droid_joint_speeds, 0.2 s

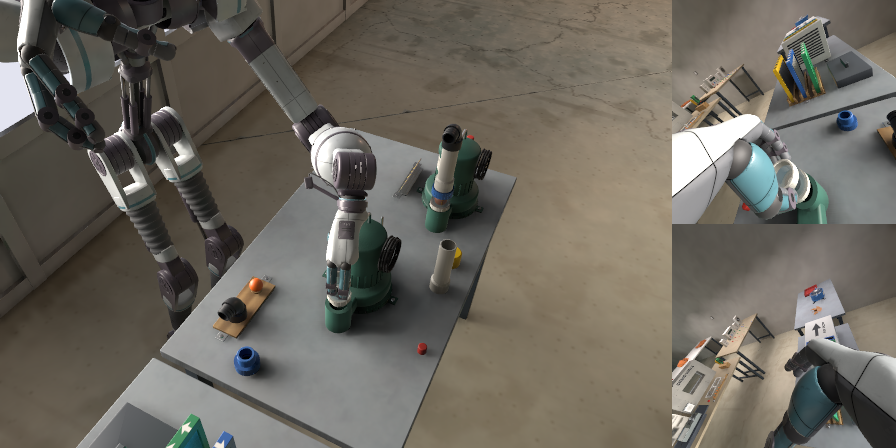R joints 21 121 25 125 -99 70 -25, 619 -372 784, 79 34 -51, 22 -93 -28, 119, tips 21 -14 152, 30 130 154, 6 130 155. L joints 47 16 -33 103 40 -81 -12, 672 -29 166, 0 -1 -100, -60 80 0, 41, tips 22 -28 153, 34 -89 154, 9 -90 154. Torso joints 514. Base. Camera 1171 -657 1125, -45 55 -70, 77 64 1

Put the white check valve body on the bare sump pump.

[0.00, 0.00, 0.00, 0.00, 0.00, 0.00, 0.00, 0.00, 0.000, 0.000, 0.000, 0.000, 0.000, 0.000, 0.000, 0.000, 0.000, -0.04, 0.02, -0.02, 0.02, -0.05, 0.06, -0.02, 0.78, 0.000, 0.000, 0.000, 0.000, 0.000, 0.000, 0.000, 0.000, 0.000, 0.000, 0.000, 0.000, 0.00]
